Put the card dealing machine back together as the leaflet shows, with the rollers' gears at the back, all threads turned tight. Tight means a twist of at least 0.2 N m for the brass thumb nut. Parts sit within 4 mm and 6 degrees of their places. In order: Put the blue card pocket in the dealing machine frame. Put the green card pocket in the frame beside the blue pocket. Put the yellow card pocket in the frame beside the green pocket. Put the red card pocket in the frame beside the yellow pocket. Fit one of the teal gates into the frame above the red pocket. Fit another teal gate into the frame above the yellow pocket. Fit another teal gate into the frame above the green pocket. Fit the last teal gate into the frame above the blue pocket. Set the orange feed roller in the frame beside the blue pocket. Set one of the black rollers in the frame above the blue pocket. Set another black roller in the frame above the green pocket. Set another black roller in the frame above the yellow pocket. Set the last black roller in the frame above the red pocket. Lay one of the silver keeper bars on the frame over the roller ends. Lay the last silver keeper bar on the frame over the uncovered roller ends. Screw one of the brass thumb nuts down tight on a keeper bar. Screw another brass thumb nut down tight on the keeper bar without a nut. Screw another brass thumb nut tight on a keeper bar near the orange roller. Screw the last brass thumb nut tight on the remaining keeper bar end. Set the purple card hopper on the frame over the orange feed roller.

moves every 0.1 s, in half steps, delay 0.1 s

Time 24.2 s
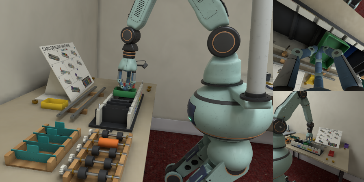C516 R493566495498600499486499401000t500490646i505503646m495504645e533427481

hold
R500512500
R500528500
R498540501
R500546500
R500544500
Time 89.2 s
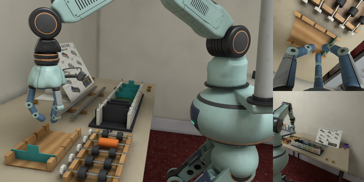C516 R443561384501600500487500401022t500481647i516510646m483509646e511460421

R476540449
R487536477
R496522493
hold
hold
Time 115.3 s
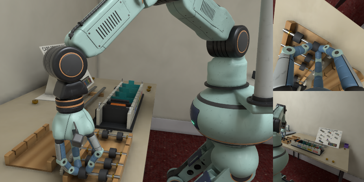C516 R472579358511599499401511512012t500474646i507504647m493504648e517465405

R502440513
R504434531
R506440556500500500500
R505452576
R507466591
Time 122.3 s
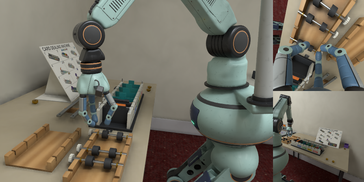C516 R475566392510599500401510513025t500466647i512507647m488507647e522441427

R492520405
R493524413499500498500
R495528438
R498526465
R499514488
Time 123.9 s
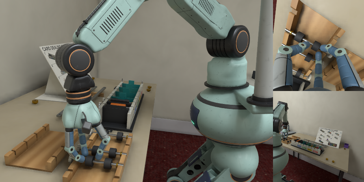C516 R473579370511599499401512513025t500466647i512507647m488507647e517459412

hold
hold
Rt500505500i495497500m504497500
hold
Rt500505500i495497500m504497500
Rt500505500i494497499m505497500
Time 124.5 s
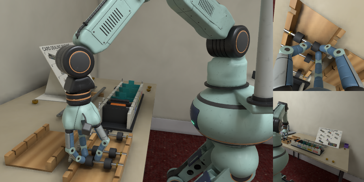C516 R473580370511599499401511513019t500470647i509505647m491505647e517459412

Rt500505500m505497500
Rt500506500i499499499
Rt500507497i491494494m509495494
Rt500507497i489494493m509494493
Rt500510496i486492492m512492492
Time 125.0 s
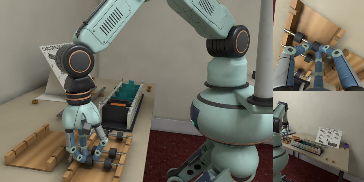C516 R473579370511599499401511513013t500473647i508505648m493504648e517459412

Rt500511496i485492492m514492492
Rt500512496i484491491m515492491
Rt500513496i484491490m516491490
Rt500513495i483490489m517491489
Rt500514495i482489488m519490488
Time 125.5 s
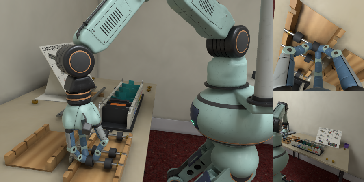C516 R473579370511599499401511513012t500473647i507504648m492504648e517459412

Rt500515494i481489487m520489487
Rt500516494i480488486m521489486
Rt500517493i479488485m521488485
Rt500518493i478487484m522488484
Rt500519492i477487483m523487483
Ri476486482m524487482
Rt500520491i475486481m525486481
R500498500t500521491i474485480m526486480
R500482500t500522490i473484479m527485479
R500460500t500522490i472484478m528484478
R501438509t500523489i471483476m529484476
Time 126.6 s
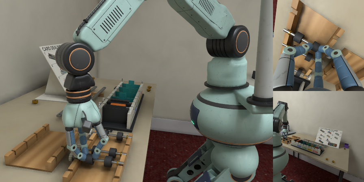C516 R473577370511599499401511513012t500474647i506504648m493504648e517458412

R502426521
R503430541
R505440562
R506454578500498500500
R508464588
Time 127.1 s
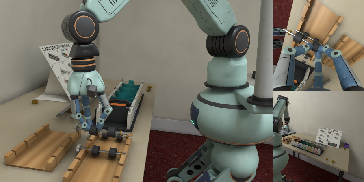C516 R474560380511599498401511512012t500475646i506504648m492504648e522444420

R509474597
R508482603
R508490607
R508494610
R508496610503500501500
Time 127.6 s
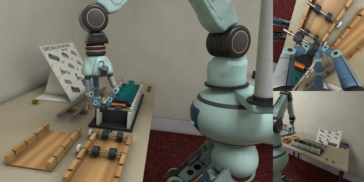C516 R476555405511599498401511512012t500475646i506504648m492504648e527433435

R509498612
R511498610
R509496612
R509496612
R509496612
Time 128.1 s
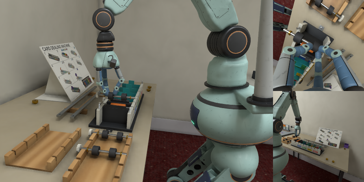C516 R478554435510599498401510512012t500475646i506504648m492504648e531428448

R508498610
R508498610501500502500
R509498612
R509502612
R507516605
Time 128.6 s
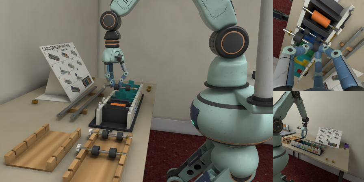C516 R481553465509600498401509512012t500475646i506504648m492504648e533426461

R506528592
R504536560
R502536528
R500522507
hold
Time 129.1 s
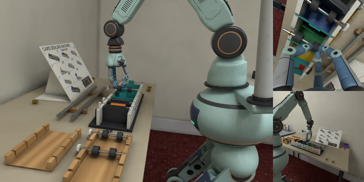C516 R482561485510600498401510512012t500475646i506504648m492504648e529430470

hold
hold
hold
R502506499501500502500
R503514498501500504500
R503518498
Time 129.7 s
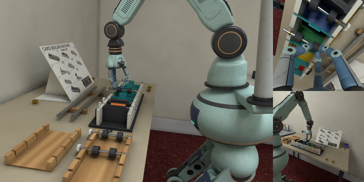C516 R482562485508600499401509512012t500475646i506504648m492504648e528431470

R502520499
R500520500
R500520500
R500518500
R500516500
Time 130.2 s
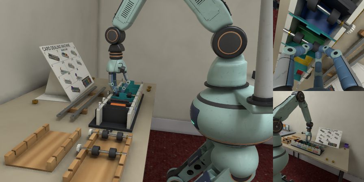C516 R482567485508600499401508512012t500475646i506504648m493504648e526433471

R500510500
hold
hold
Rt500488500i506503500m497502500
Rt500489499m496502500
Rt500489499m494504500
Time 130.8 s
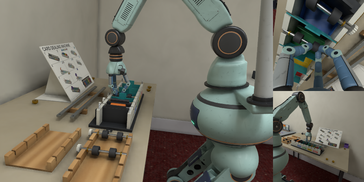C516 R482569485508600499401508512014t500471646i507504647m492504648e525435471

Rt500494500i505504501m495503501
Rt500500501i501501500m499501500
Rt500503501m501500499
Ri498499499
Ri499499499
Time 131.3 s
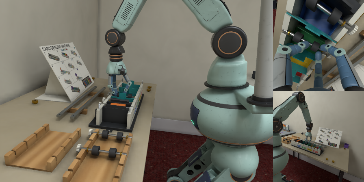C516 R483569485507600499401508512025t500465646i512507648m489507648e525434471

hold
hold
R499484498
R499464496
R498450479
R499446458
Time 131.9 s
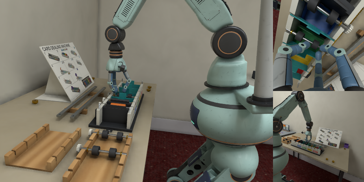C516 R482564484507600499401507512023t500466646i511506647m489507647e527432470

R495458434
R494476418499500498500
R492492407
R491500403499500498500
R490506398
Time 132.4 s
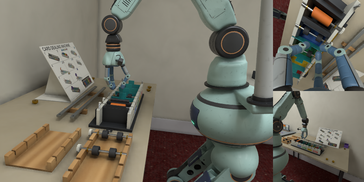C516 R481557464508600499401508512023t500466646i511506647m489507647e532427461

R492510397499500498500
R491512396
R491512396
R491510396
R493510399499500498500
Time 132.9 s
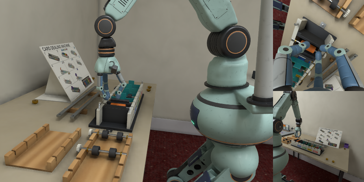C516 R479559436509600499401509512023t500466646i511506647m489507647e528430449

R492510397
R492512397
R492512397497500499500
R493512399
R492514397
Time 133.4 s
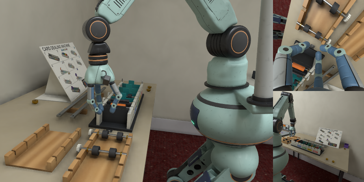C516 R477562408510599499401510512023t500466646i511506647m489507647e524435436

R492518400499500498500
R492530407
R493542421
R495542453
R498534479
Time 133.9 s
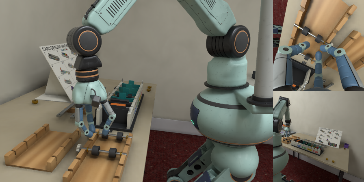C516 R475570384512599500401511512023t500466646i511506647m489507647e520446422

R499520496
hold
hold
hold
R500504500
R501510502
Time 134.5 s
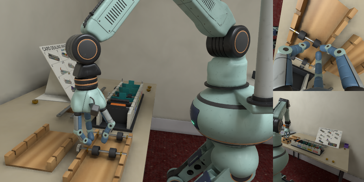C516 R475573382511599499401511512023t500466646i511506647m489507647e518450419

R501518502
R501522502
R500522500
R500518500
R498512501
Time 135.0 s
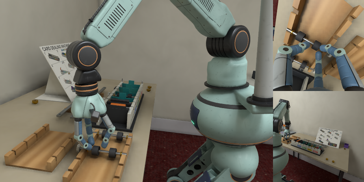C516 R475578383511599499401511512023t500466646i511506647m489507647e517452419

hold
R500500500
hold
hold
Rt500504500i495497499m505497499
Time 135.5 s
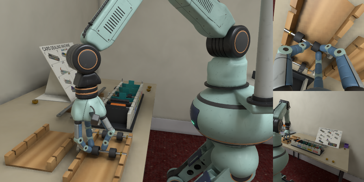C516 R475580383511599499401511512024t500466646i511506647m489507647e516453418

hold
Rt500504501i495497500m505497500
Rt500504500i496497500m504497500
Rt500505500i500500499m500500499
Rt500503500m500500499
Rt500508497i488494493m512493493
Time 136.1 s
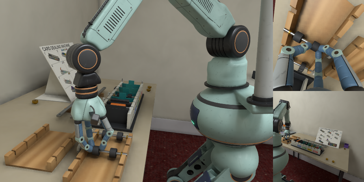C516 R475579383511599499401511512014t500472647i508504647m493504647e516453418

Rt500515493i478487485m521487485
Rt500522490i472484478m528484478
hold
Ri472485478
hold
R500498500
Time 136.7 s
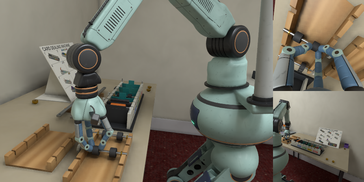C516 R475579383511599499401511512012t500474646i508503647m493503647e517453418

R500482500
R501462502
R501442509
R502430518
R503428537
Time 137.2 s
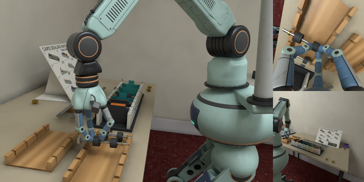C516 R475572383511599499401511512012t500474646i507504647m493504647e519448420

R505440559
R506452575500502500500
R508464585
R508476593
R507484598
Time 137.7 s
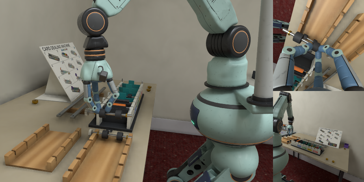C516 R477556402510599498401511513012t500474646i507504647m493504647e526435432

R508490603
R509494609
R509496609501500502500
R509496609
R509496609
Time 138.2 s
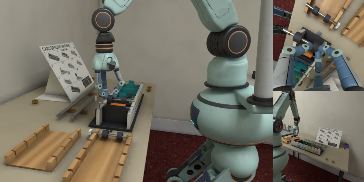C516 R479554431510600498401510512012t500474646i507504647m493504647e530428446

R510496606
R510498606
R508498607503500501500
R508498610
R508498610
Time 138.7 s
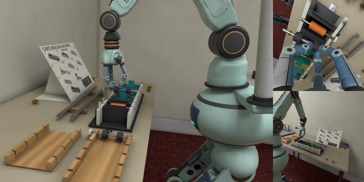C516 R481554460509600498401509512012t500474646i507504647m493504647e533426458

R509496612
R509498609
R509500609501500502500
R508504607
R510516602
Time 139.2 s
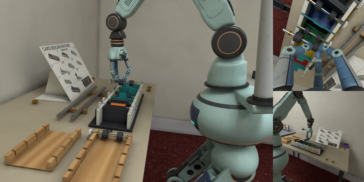C516 R484553490508600498401508512012t500474646i507504647m493504647e534426470

R508528588
R504536557
R502534525
R500522507
hold
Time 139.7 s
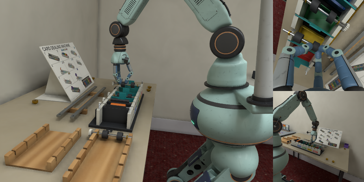C516 R485561506508600498401509512012t500474646i507504647m493504647e530432480

hold
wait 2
R501506497501500502500
R501512497501500504500
R500516500
R500518500
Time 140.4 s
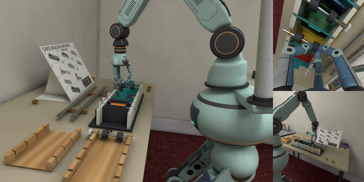C516 R485562506507600499401507512012t500474646i507504647m493504647e530433480

R500520500
R500520500
R500518500
R500516500
R499512498
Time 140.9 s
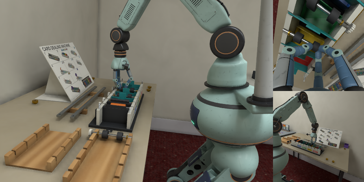C516 R485568506506600499401506512012t500475646i507504647m493504647e527435481

hold
hold
hold
Rt500488500i506503500m495503500
Rt500489499m494503500
Rt500489499
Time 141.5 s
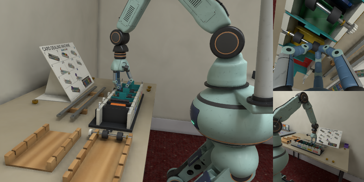C516 R485569506506600499401506512015t500471645i508504646m492504647e526436482

Rt500494500i505503501m495503501
Rt500500501i501501500m499501500
Rt500503502i499500500
Rm501500500
hold
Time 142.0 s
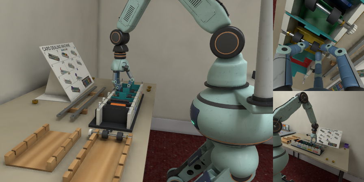C516 R485569506506600499401506512027t500464646i513507647m487507647e526436482

Rt500501500m501500500
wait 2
R502482499
R500462493
R497454466
R496458436
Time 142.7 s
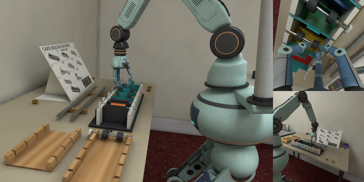C516 R485565505506600499401506513025t500466647i512507647m488507647e528434480

R495472412
R492486400499500498500
R491496396
R492500393499500498500
R491500391499500498500
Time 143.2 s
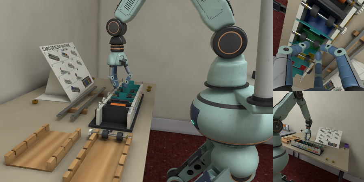C516 R483559479507600499401507513025t500466647i512507647m488507647e532428468

R492500390498500497500
R492500390
R492500393499500498500
R491500391
R491500391499500498500
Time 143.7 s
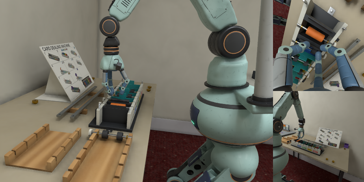C516 R481559450509600499401509513025t500466647i512507647m488507647e530428456

R492502390
R492506393497500499500
R491514391
R491524396498500497500
R493542409
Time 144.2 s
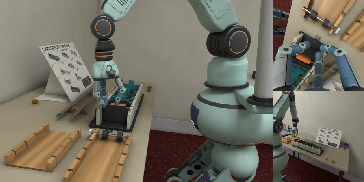C516 R479560423510600499401510513025t500466647i512507647m488507647e527432442

R493558428
R497556456
R499544484
R499522498
R500508500
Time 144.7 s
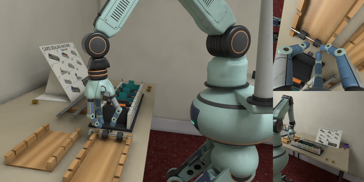C516 R478572407512599499401512512025t500466647i512507647m488507647e519442432

hold
hold
R501504502
R499510503
R499516503
R500522500
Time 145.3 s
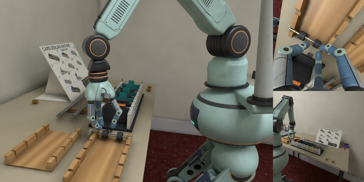C516 R478574407511599499401511512025t500466647i512507647m488507647e519443432

R500522500
R500520500
hold
R500504500
hold
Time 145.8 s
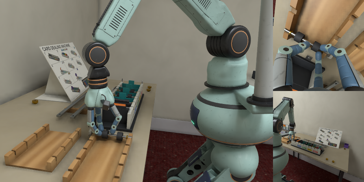C516 R478579407511599499401511512025t500466647i512507647m488507647e516446431

hold
Rt500506500i494497500m505497500
hold
Rt500505500i494497499m506497499
Rt500506500i495497499m505497499
Rt500506500i498499499
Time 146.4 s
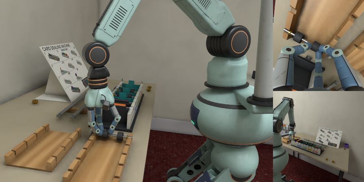C516 R478579407511599499401511512015t500471647i508504648m493504647e516446431

Rt500505498i493496496m506496496
Rt500507497i489494493m510494493
Rt500510496i486492492m513492492
Ri485492491m514492492
Rt500511496i484491491m515492491
Rt500512496i483491490m516491490
Rt500513495i482490489m517491489
